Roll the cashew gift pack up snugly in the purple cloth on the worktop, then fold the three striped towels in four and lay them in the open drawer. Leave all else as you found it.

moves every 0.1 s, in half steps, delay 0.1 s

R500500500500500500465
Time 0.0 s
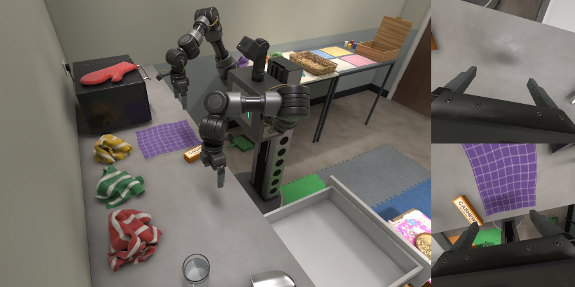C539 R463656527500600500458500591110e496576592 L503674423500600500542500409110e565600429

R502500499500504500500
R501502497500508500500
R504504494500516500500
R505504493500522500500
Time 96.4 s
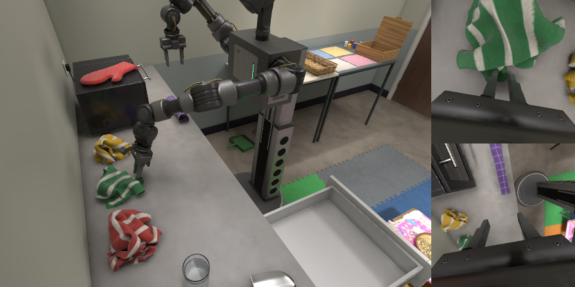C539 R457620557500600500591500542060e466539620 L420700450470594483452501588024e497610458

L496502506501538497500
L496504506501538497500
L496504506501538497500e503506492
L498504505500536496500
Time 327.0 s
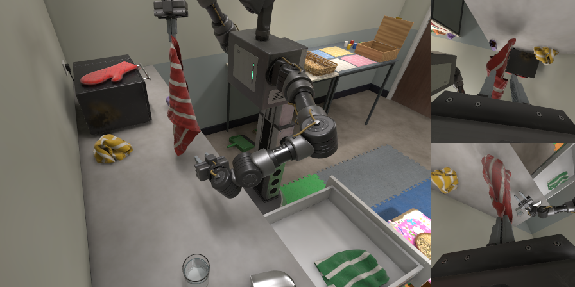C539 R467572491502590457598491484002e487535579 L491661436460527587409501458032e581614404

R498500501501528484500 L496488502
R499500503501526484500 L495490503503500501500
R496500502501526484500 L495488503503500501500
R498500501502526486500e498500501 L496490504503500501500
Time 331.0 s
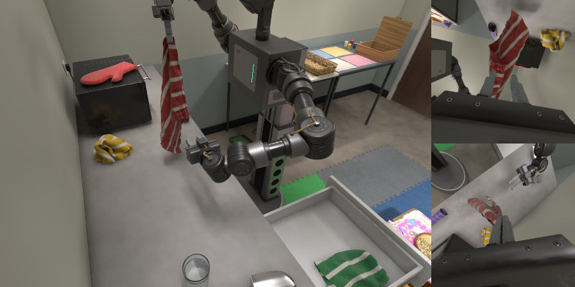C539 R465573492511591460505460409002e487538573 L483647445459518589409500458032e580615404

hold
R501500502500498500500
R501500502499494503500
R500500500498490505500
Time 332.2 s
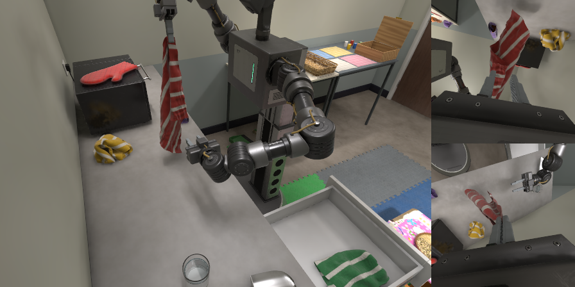C539 R465573492509591460536460416002e487536576 L483647445459518589409500458032e580615404

R503498501497476513500
R503498501497476513500
R503498501497476513500
R502498499497476513500
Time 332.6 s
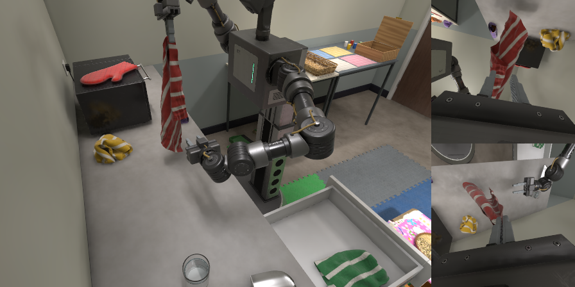C539 R465573492507591460550462423002e488535578 L483647445459518589409500458032e580615404

R500498500496478511500
R500500500496478511500
R501500502497476513500
R503498501497476513500
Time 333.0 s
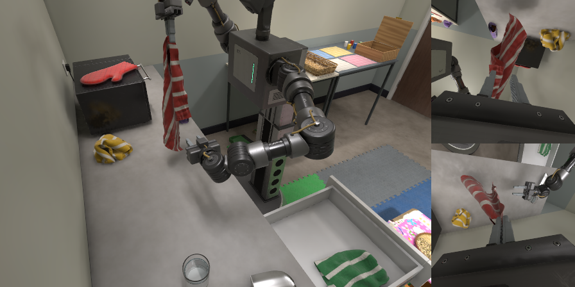C539 R466573491507591459565465432002e488534579 L483647445459518589409500458032e580615404

R503498501497476513500
R502498499495476513500
R500498500497478513500
R503498501498480510500
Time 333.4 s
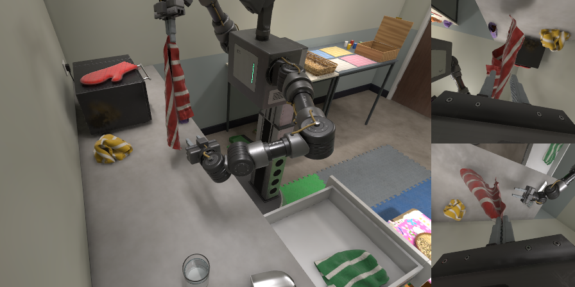C539 R466573491505591458578470445002e488533581 L483647445459518589409500458032e580615404

R503498501497484508500
R503500501497488508500
R500500500498490505500
hold
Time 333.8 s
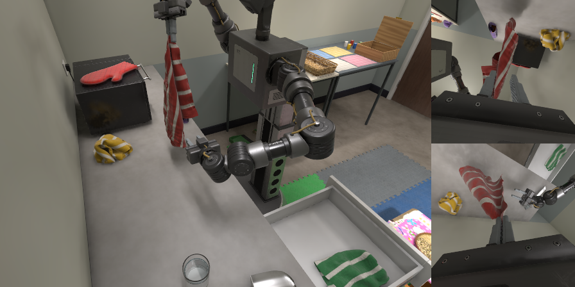C539 R466573491504590458586475456002e488532583 L483647445459518589409500458032e580615404

hold
hold
hold
hold
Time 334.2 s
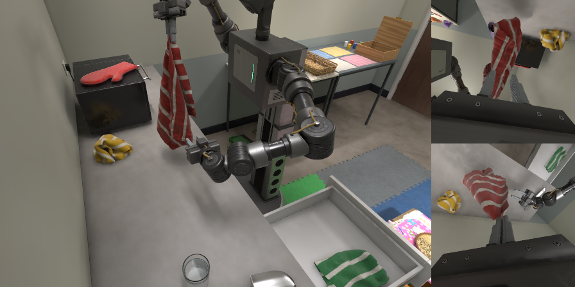C539 R466573491505590457587476457002e488532583 L483647445459518589409500458032e580615404

hold
hold
hold
hold
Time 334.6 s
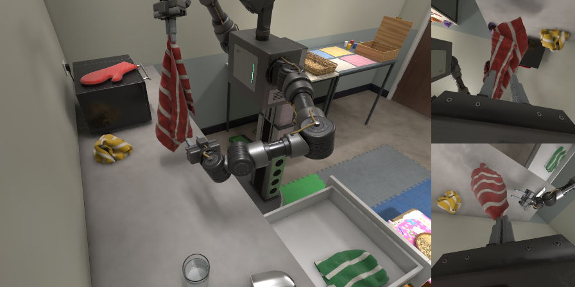C539 R466572491505590457587476457002e488532583 L483647445459518589409500458032e580615404

hold
hold
hold
hold
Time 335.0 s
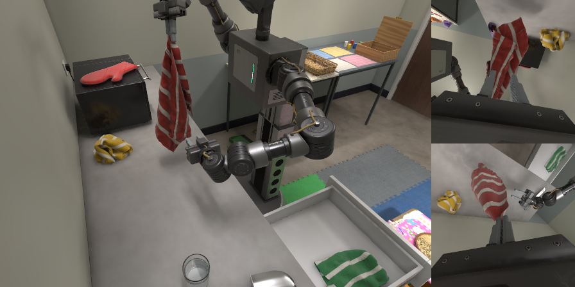C539 R466573491505590457587476457002e488532583 L483647445459518589409500458032e580615404

hold
hold
hold
hold
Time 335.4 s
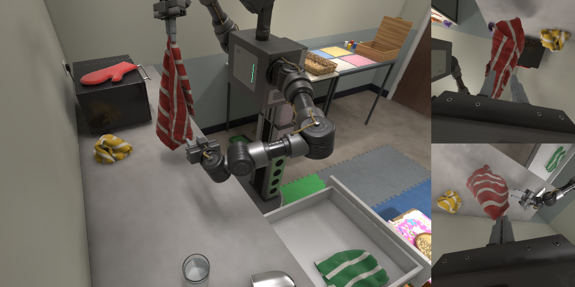C539 R466573491505590457587476457002e488532583 L483647445459518589409500458032e580615404

hold
hold
hold
hold
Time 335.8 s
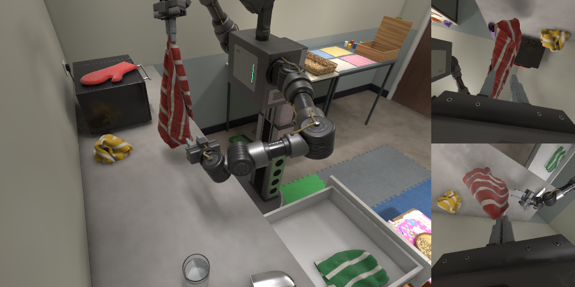C539 R466572491505590457587476457002e488532583 L483647445459518589409500458032e580615404

hold
hold
hold
hold
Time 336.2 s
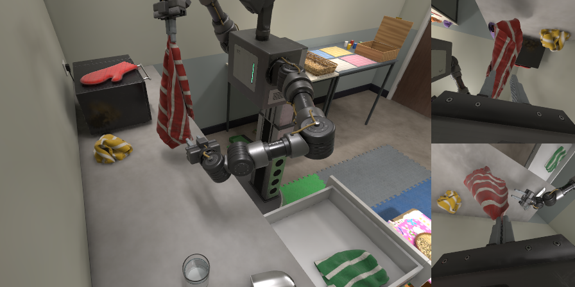C539 R466573491505590457587476457002e488532583 L483647445459518589409500458032e580615404

hold
hold
hold
hold
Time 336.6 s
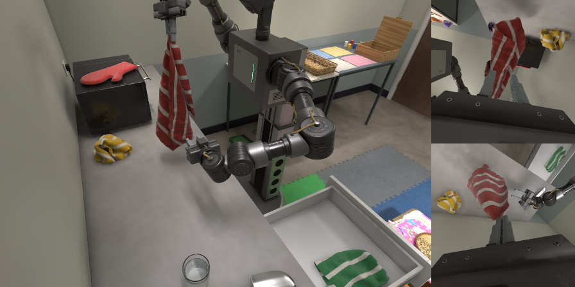C539 R466572491505590457587476457002e488532583 L483647445459518589409500458032e580615404

hold
hold
hold
hold
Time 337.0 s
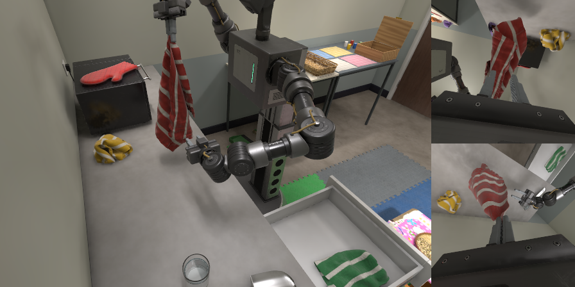C539 R466572491505590457587476457002e488532583 L483647445459518589409500458032e580615404

hold
hold
hold
hold
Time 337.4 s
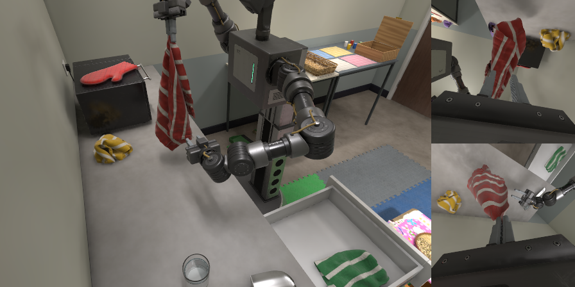C539 R466572491505590457587476457002e488532583 L483647445459518589409500458032e580615404

hold
hold
hold
hold
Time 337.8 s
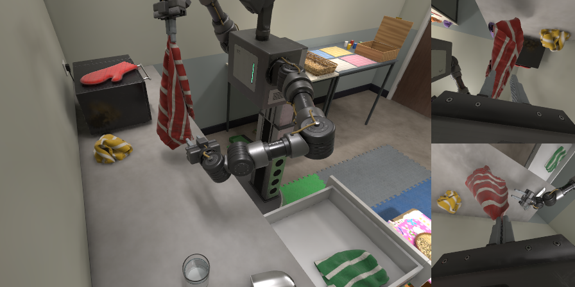C539 R466572491505590457587476457002e488532583 L483647445459518589409500458032e580615404

hold
hold
L501498502503500501496
L501498506
L504496513503500501500
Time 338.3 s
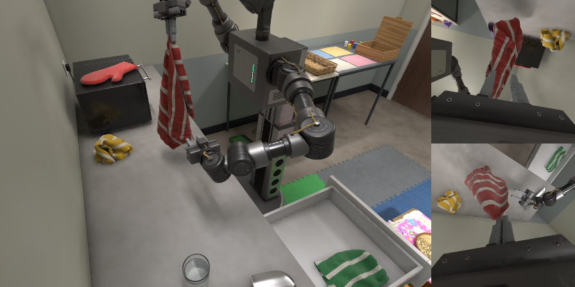C539 R466572491505590457587476457002e488532583 L483647445459518589409500458032e580615404

L504492522503500501500
L508490530504500503500
L508488539506500504500e514500502
L510488542509500505500
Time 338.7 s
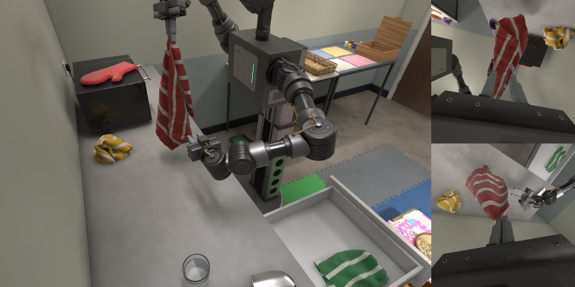C539 R466573491505590457587476457002e488532583 L484646449459516590409500458028e582616405

L511486546509500505500
L511486546508500503500
L508486547508500503500
R501498502 L503488547506500504500
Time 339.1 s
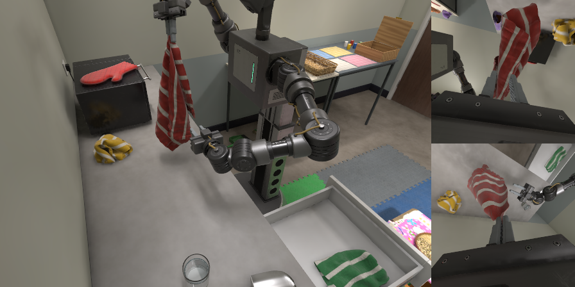C539 R466573491505590457587476457002e488532583 L486644457458510590409500458028e584617405

L494494547
L487498546503500501500
L483500546
L482500545
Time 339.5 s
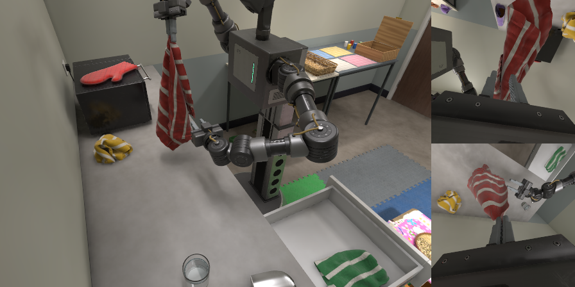C539 R466572491505590457587476457002e488532583 L486642466458506591409500458028e583619405

L484500539
L486500534
L490500525
L494500519
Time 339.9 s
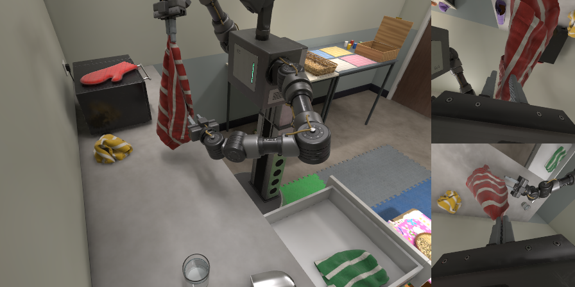C539 R466572491505590457587476457002e488532583 L482642475458505591409500458028e578620405

L496498511
hold
hold
hold
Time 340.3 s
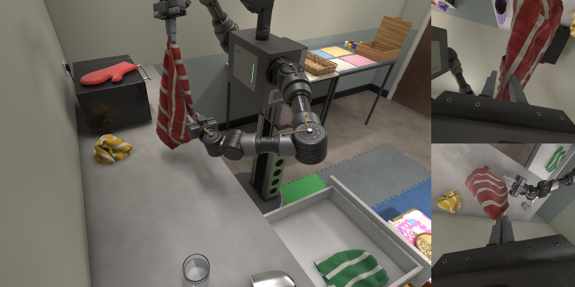C539 R466572491505590457587476457002e488532583 L481642478458505591409500458028e576621405

L500500500500500500472
hold
hold
L500500500
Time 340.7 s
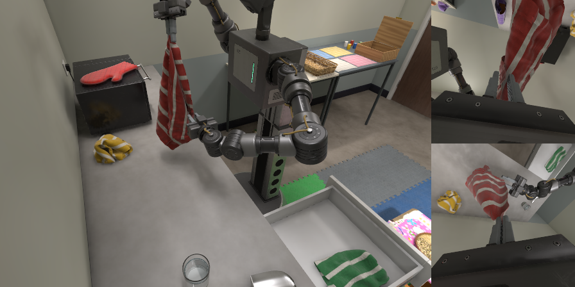C539 R466572491505590457587476457002e488532583 L481642478458505591409500458012e576621405

hold
hold
hold
hold
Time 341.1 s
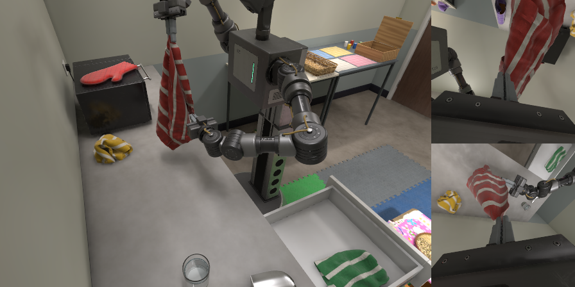C539 R466572491505590457587476457002e488532583 L481642478458505591409500458002e576621405

hold
hold
hold
hold
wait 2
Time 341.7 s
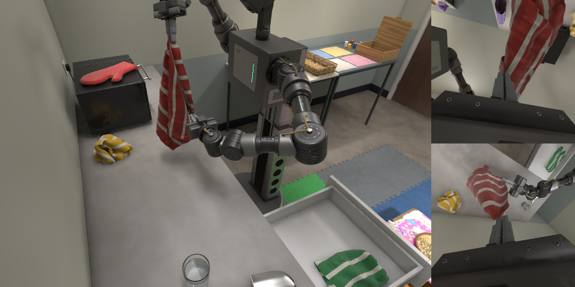C539 R466572491505590457587476457002e488532583 L481642478458505591409500458002e576621405

hold
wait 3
R498500501501504497500 L501496497497500499500
R498500501500508496500 L501492493
R498502501500514491500 L503486487495500498500
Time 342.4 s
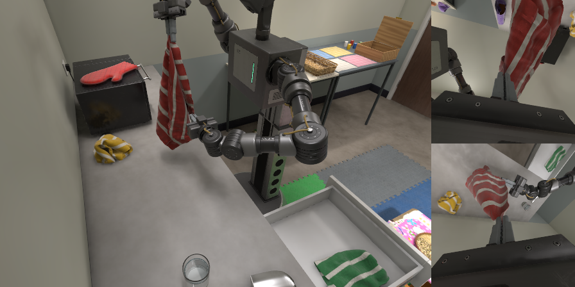C539 R466572491505590458587475456002e488532583 L481642478458506591409500458002e577620405

R496502502498518487500 L503482483492498497500
R493502504499524485500 L505476479489498496500
R493502504500528482500 L506474477488498495500
R495504503501530479500 L505470473488498495500
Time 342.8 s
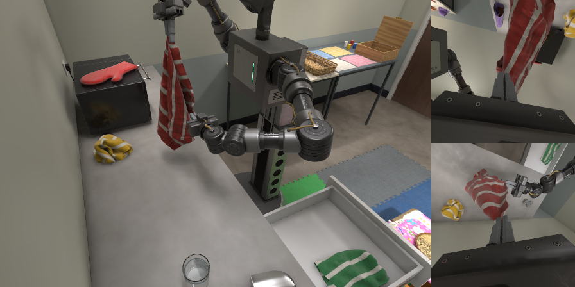C539 R465573491507590456577467445002e485533583 L482638474457512590410500457002e579617405

R494504501500530478500 L505470473488498495500e513468496
R492504502498532479500 L505472473488500495500e508468498
R490504503499532480500 L506472472488500495500e511470499
R492500502499532480500 L505470473488498495500
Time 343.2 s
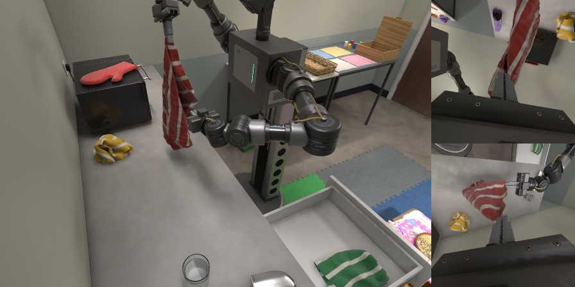C539 R464574491510588454557457430002e482536583 L483632468457521588410500456002e582611404

R492504502500532478500 L505472473488498495500
R494502501500530478500 L504468471488498495500
R491504500500530478500 L503468470487498495500
R487506500499530480500 L498466470487498495500
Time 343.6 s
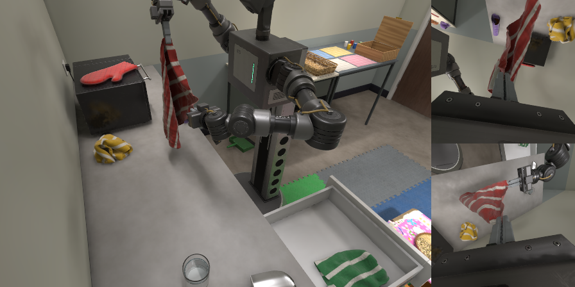C539 R462574492513587452534450420002e477538584 L484626462457529585411499455002e583606405

R485508501498530479500 L494464470487496497500
R482508500498530479500 L491462469487496497500
R482508500499530476500 L490460467487496495500
R481510498499530476500 L489460465487496495500
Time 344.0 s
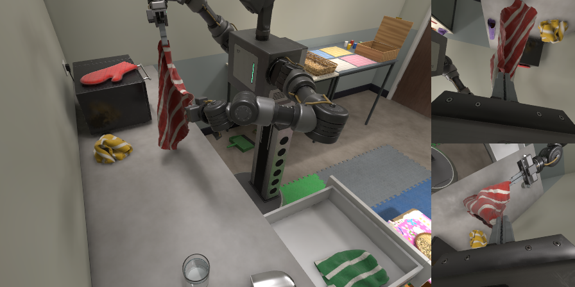C539 R459576492515584448509446416002e472542585 L483619456456538581412497453002e583601405

R481510498498530479500 L489460465487496495500
R481510498498530479500 L488460466487496495500
R482508500498530479500 L489460468487496495500
R482508500497530477500 L490460467486496498500
